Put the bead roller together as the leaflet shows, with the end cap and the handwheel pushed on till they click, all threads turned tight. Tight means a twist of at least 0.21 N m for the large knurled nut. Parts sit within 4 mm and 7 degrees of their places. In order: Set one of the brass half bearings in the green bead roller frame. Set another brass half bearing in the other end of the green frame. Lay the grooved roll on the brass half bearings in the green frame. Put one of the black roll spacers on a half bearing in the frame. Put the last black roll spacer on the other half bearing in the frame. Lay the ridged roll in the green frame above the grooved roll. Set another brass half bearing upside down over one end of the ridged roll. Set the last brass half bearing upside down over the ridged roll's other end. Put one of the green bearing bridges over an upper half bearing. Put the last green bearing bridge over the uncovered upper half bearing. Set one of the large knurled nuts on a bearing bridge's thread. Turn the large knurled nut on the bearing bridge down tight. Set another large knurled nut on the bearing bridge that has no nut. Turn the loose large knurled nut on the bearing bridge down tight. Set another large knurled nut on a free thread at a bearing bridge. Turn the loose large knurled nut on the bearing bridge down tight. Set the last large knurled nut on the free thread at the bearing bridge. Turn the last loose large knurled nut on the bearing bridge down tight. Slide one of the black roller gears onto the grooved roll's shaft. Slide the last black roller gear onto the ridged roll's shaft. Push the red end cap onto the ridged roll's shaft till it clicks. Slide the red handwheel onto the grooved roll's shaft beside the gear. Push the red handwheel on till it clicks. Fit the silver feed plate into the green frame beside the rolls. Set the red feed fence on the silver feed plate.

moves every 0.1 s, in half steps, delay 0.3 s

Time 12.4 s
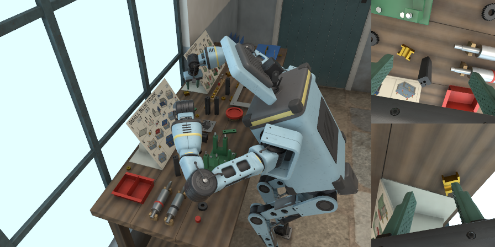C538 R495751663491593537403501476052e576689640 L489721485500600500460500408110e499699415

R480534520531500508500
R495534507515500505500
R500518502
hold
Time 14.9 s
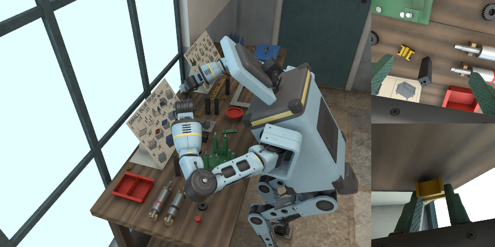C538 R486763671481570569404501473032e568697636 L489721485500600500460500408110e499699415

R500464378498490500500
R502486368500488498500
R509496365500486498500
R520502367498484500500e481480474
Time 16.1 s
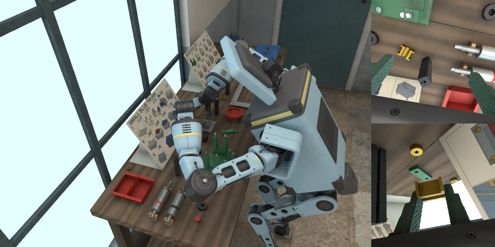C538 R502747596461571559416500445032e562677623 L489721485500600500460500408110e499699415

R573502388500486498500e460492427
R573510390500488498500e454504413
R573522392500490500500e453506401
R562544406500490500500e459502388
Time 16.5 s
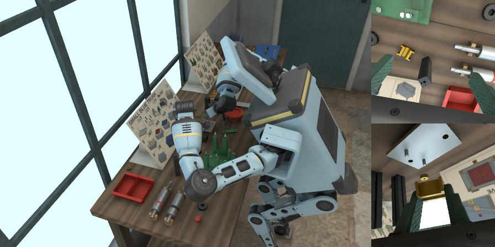C538 R516747575455571555422500437032e557675614 L489721485500600500460500408110e499699415

R547562426500492500500e464518395
R529564459500496500500
R511554486e480546476
R500532498e488536500
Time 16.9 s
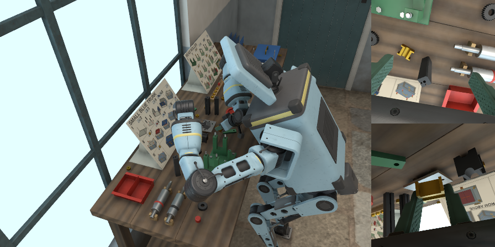C538 R530754554451570552428500431032e547675594 L489721485500600500460500408110e499699415

R500510500500498500500
hold
hold
R500500500
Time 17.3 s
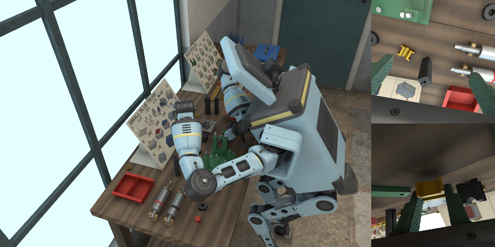C538 R532763550450571551429500430032e543683585 L489721485500600500460500408110e499699415

R500504500e497512504
R500508500e496518507
R500510500e497514505
R500508500e498508502
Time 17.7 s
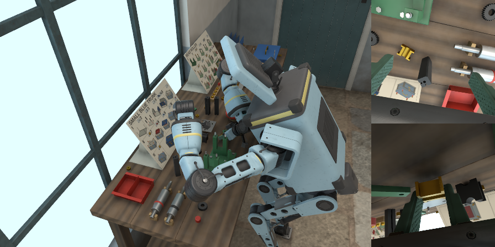C538 R532763550450570550429500429032e543683585 L489721485500600500460500408110e499699415

R500508500
R500510500
R500510500
R500510500
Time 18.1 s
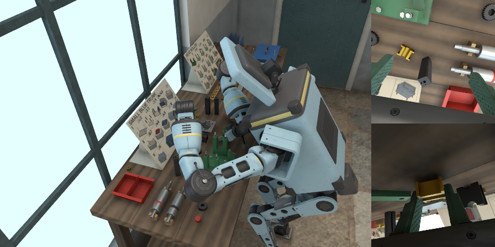C538 R532766550450570550429500429032e542687586 L489721485500600500460500408110e499700415

hold
R500500500
hold
hold
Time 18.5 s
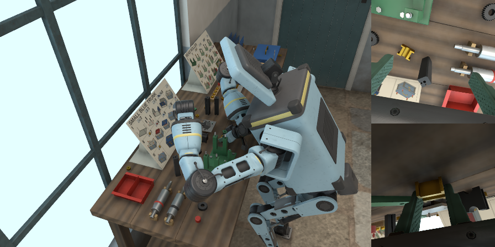C538 R532767550450570550429500429032e541688585 L489721485500600500460500408110e499700415

hold
hold
hold
R500500500500500500516
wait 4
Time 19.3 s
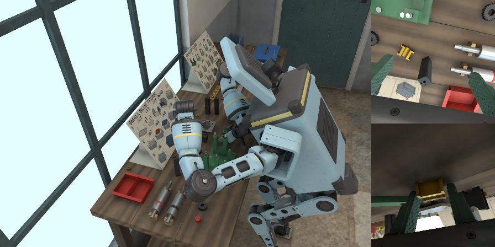C538 R532767550450570550429500429047e541688585 L489721485500600500460500408110e499700415

R500480498
R500452498498500498504e515448505
R502434498485500485500e532428545
R507434495464500464500e544452605
R507440495451500451500e550492637
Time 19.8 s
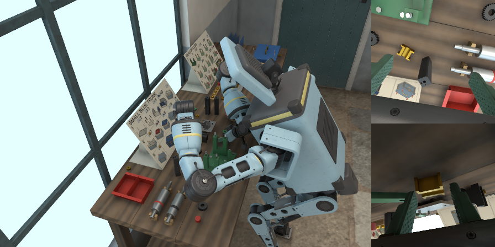C538 R532764550450571550429500429048e542687586 L489721485500600500460500408110e499700415

R505446497447500447500e551514631
R503466496453500452500e539534600
R498494498462500464500
R500524498473500474500
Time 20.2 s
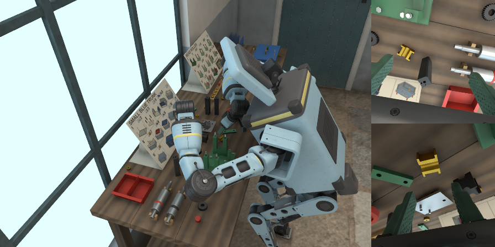C538 R533749549477594523429500429052e553678611 L489721485500600500460500408110e499700415

R502544498481500482500
R502540498490500488500
hold
hold
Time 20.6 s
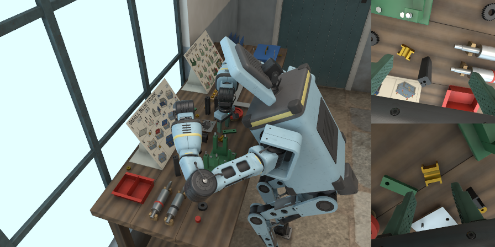C538 R534753549498600501429500429052e556689621 L489721485500600500460500408110e499699415

R500502500
R500518500
R500534500502502500500
R500540502
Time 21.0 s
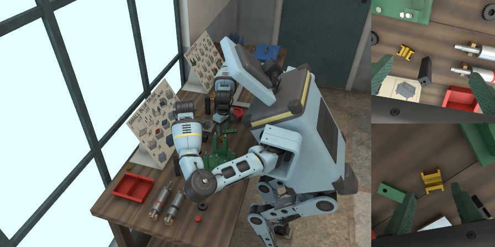C538 R534755548500600500429500429052e556691622 L489721485500600500460500408110e499699415

R500538500
R500536500
R500528500
R500516500
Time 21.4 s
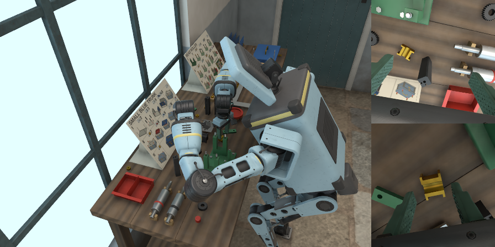C538 R534763549500600501429501430052e555696621 L489721485500600500460500408110e499699415

hold
R500500500
R500500500500500500468
hold
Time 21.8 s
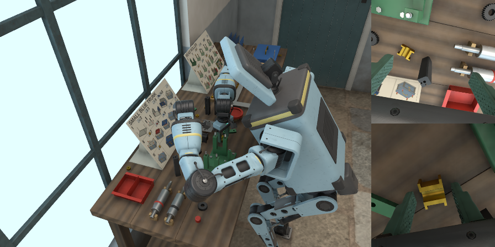C538 R534767549500600501429501430052e554698621 L489721485500600500460500408110e499699415

hold
hold
hold
hold
hold
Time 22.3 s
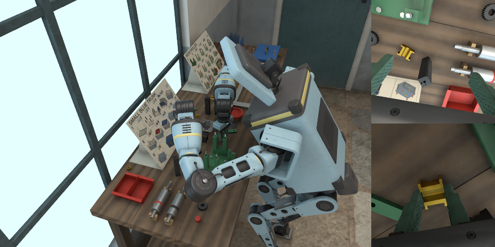C538 R534767549500600501429501430032e554698621 L489721485500600500460500408110e499699415

hold
R500468500500508500500e504474501
R500438498500524500500
R499422494500556500500
R498420489500584500500
R495426483500596502500e505442483
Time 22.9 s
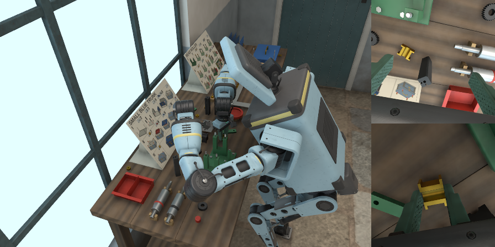C538 R534762549500600501425501433032e554696621 L489721485500600500460500408110e499699415

R496436479500600500500e505440476
R495444475500602500500e503446474
R493448472500602500500e504448470
R494452470500600500500e506448471
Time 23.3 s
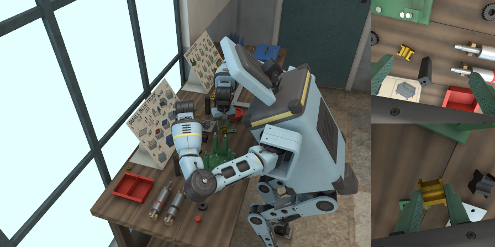C538 R533745545500600501400500498032e556682618 L489721485500600500460500408110e499700415

R492454468500602502500e507446465
R493456464500602502500
R491458462500600500500e497472465
R490458457500600500500e492482460
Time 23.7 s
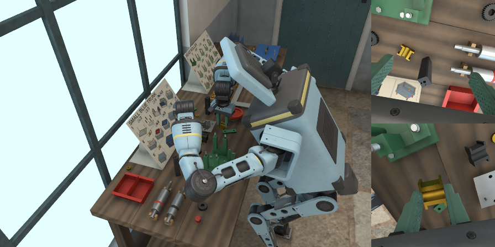C538 R531734539500600500427500568032e557670611 L489721485500600500460500408110e499700415

R489460453500600500500e487488454
R489466445500594500500e480498449
R487478442498584502500e481500451
R491506462500558502500
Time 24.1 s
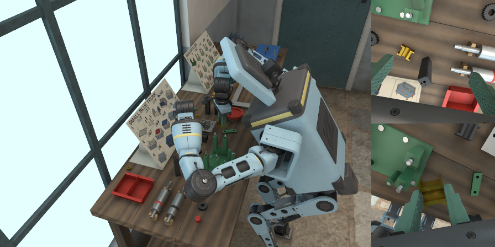C538 R530726531500600501483499599032e556666604 L489722485500600500460500408110e499700415

R497526485500532500500
R498524498498514500500
R500512500
R500502500500500500500
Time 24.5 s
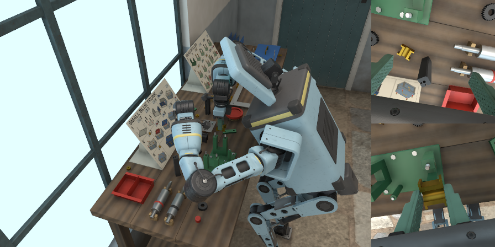C538 R528724521499600501535500594032e553665594 L489721485500600500460500408110e499700415

R500500500
hold
hold
hold
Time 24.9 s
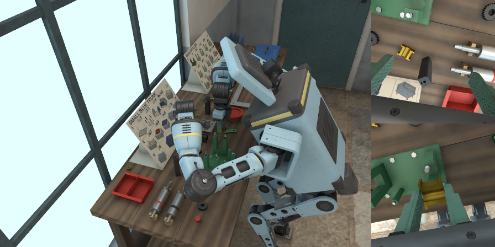C538 R527727521500600500538500592032e552666594 L489721485500600500460500408110e499700415

R500500500
R498504500
R498508500
R498508498
R498508498
R498508500502500500500
R498508500
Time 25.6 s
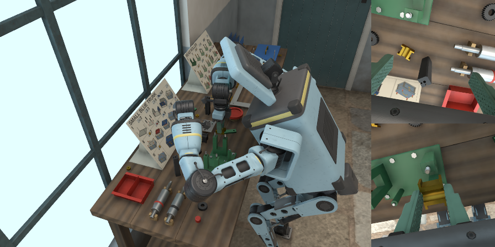C538 R527728521500600500538500592032e552667594 L489721485500600500460500408110e499700415

R498508500
R498508500
R500510500
R500510498
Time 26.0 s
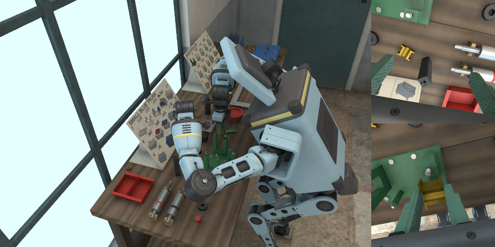C538 R527730521500600501538499592032e551667593 L489721485500600500460500408110e499700415

R500510498
R500510500
R500510500
R500510500
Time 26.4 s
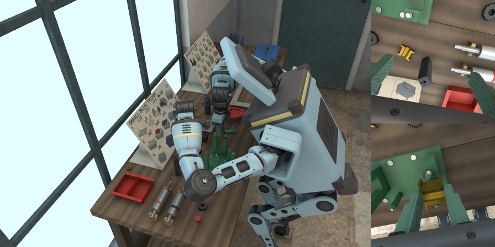C538 R527732521499600501538499592032e551668593 L489721485500600500460500408110e499700415

R500512500
R500512500
R500510500
R500510500
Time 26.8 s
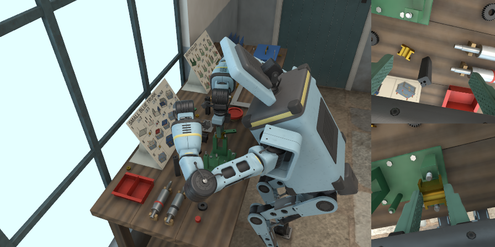C538 R527735521500600501538499592032e550670593 L489721485500600500460500408110e499700415

R500510500
R500510500
R500510500
R500510500
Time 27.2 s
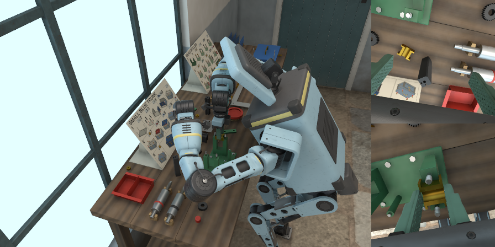C538 R527737521500600501538499592032e549671593 L489721485500600500460500408110e499700415

R500510500
R500512500
R500512500
R500510500
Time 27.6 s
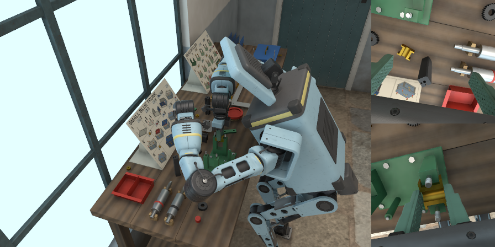C538 R527740521500600501538499592032e549672593 L489721485500600500460500408110e499700415

R500510500
R500510500
R500510500
R500510500
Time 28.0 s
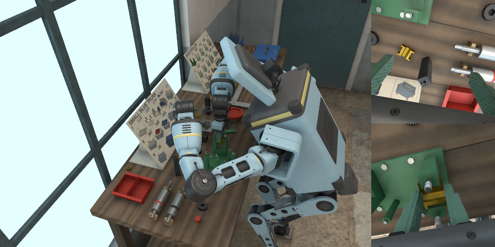C538 R527742521500600501538499592032e548673593 L489721485500600500460500408110e499700415

R500510500
R500510500
R502512500
R502512500
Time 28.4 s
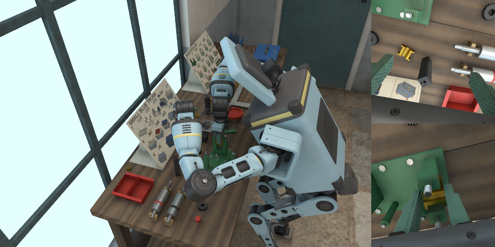C538 R526745521499600501538499592032e548674593 L489721485500600500460500408110e499700415

R500510500
R500510500
R500510500
R500510500
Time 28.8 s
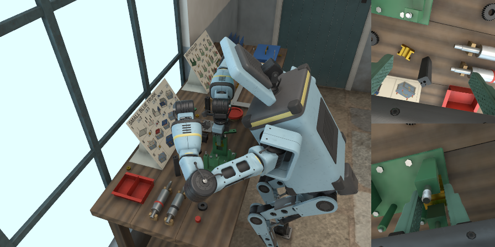C538 R527747521500600501538499592032e547675592 L489721485500600500460500408110e499700415

R500510500
R500510500
R500512500
R500512500
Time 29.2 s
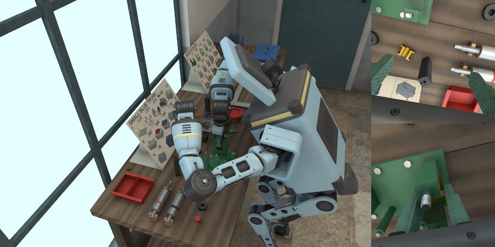C538 R527749521499600501538499592032e547676592 L489721485500600500460500408110e499700415

R500510500
R500506500
hold
R500500500
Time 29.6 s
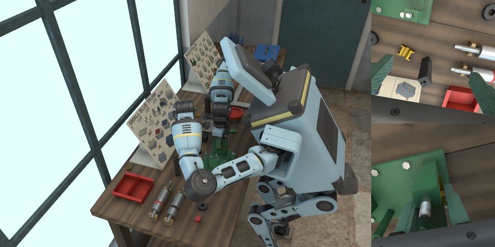C538 R527752521500600501538499592032e546678592 L489721485500600500460500408110e499700415

hold
hold
R500500500500500498514
hold
R500500500500500500500
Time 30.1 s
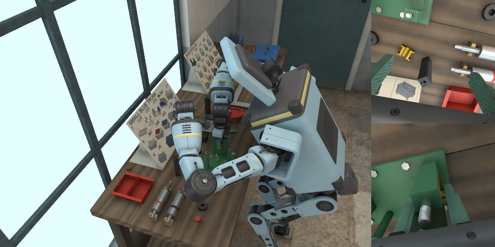C538 R527753521499600501538499592032e546678592 L489721485500600500460500408110e499700415

hold
R500484500 L497508514500516500460e494494509
R500454500e504492501 L490520539500544500460e489482522
R500430502e517466505 L487532555500572500460e488472530
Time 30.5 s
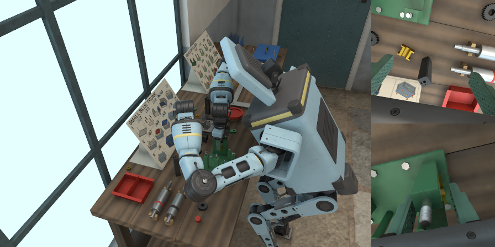C538 R527753521500600501538499592046e546678592 L489721485500600500460500408110e499700415

R500420502e522454502 L487538556500592500460e483484535
R504410509 L490540551502600500470e482502539
R509404526 L489546545500604500500
R519420557 L490548541500604500500
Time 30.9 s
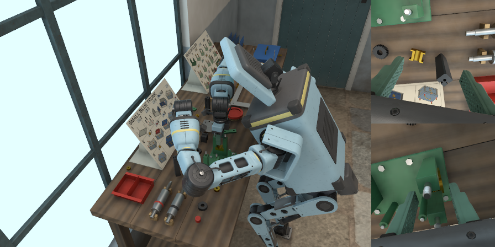C538 R527740521500600501538499592046e549671593 L487727495500600500422500438067e496696422

R531452590 L493550537500604500500
R540482614 L496560530500604500500e490532520
R544494625e554530619 L495570524500602498500e493532513
R544498625 L497570514500584498500e497532505
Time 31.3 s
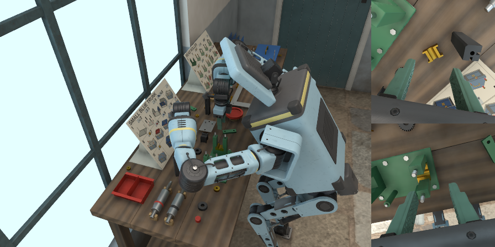C538 R530724529500600501538499592046e555666599 L485736503500600500400500501052e493699427

R542502627 L499564506502554500500e500530500
R544500625 L500544502502526500500e501520496
R544500625 L500520500500510500500
R544500625500500500500
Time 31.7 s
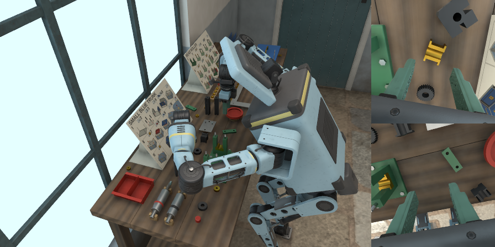C538 R540723559500600500538500592046e572671629 L484752507500600500424500565052e491708431

R542500625
R544500627e619544558
R544500625e620542544
R542500627e614544531
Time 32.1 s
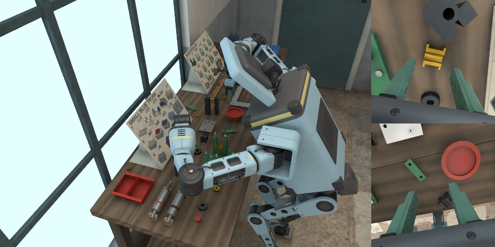C538 R550722586499600500538500592046e595681647 L484755507500600500427500568052e491709431

R542500627e606546519
R542500625
R541500620
R534500605
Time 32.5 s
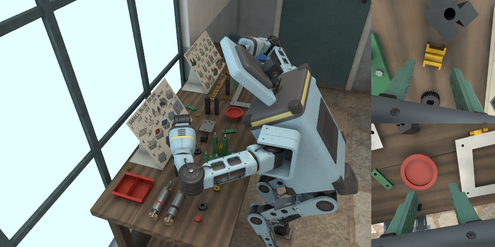C538 R559722613500600500538500592046e621690655 L484755507500600500427500568052e491709431

R525500578
R515500550
R506500522
hold
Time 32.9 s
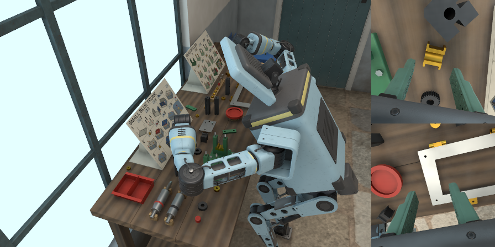C538 R567722635500600500538500592046e635697655 L484755507500600500427500568052e491709431

R498500500500500500500
hold
L500508500
L496524497
L495536495
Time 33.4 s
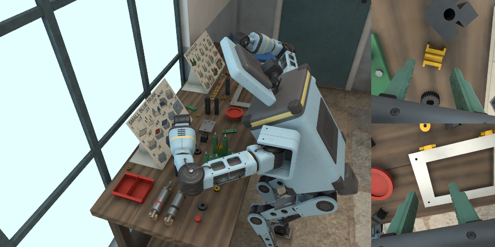C538 R568722638500600500538500592046e636698655 L484755507500600500427500568052e491709431

R500500500 L496536497502500500500
L500532500
L502526500
L500520500
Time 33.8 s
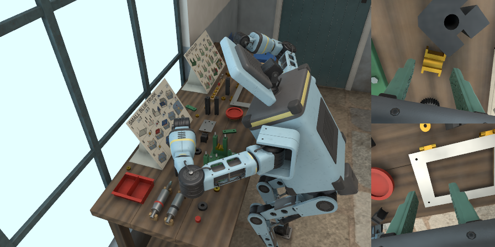C538 R568722638500600500538500592046e636698655 L483760507500600500427500568052e492711430

hold
hold
L500500500500500500468
hold
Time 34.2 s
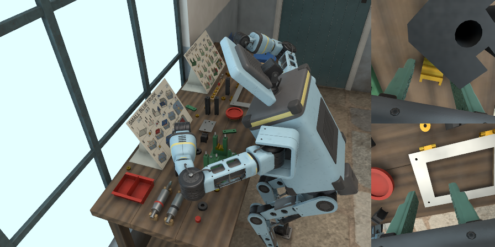C538 R568722638500600500538500592046e636698655 L483766507500600501427500568052e492714430

hold
hold
hold
hold
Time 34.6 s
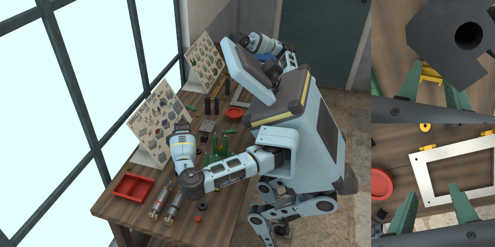C538 R568722638500600500538500592046e637698654 L483765507500600501427500568032e492714430

L500472500500502500500
L500440500500508500500
L500408502500524500500
L500390500500540500500e496450507
L498380498500554500500e498442512
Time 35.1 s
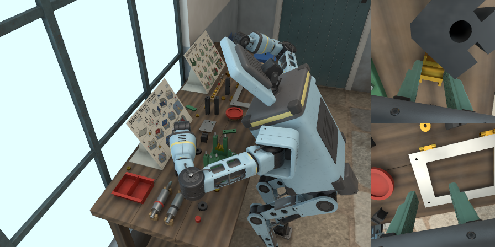C538 R568722638500600500538500592046e636698655 L483759507500600501429499570032e492712430

L494380491500564500500e502434502
L485394464500570500500e514436480
L476414434500572500500e529444449
L469438408500572500500e536464432
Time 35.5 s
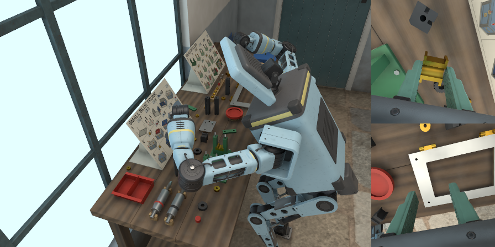C538 R568722638500600500538500592046e636698655 L483735506500600501460499592032e492699431

L464456395500570500500e539484428
L462468394500562500500e541496429
L465480399500552500500
L473486421500536500500
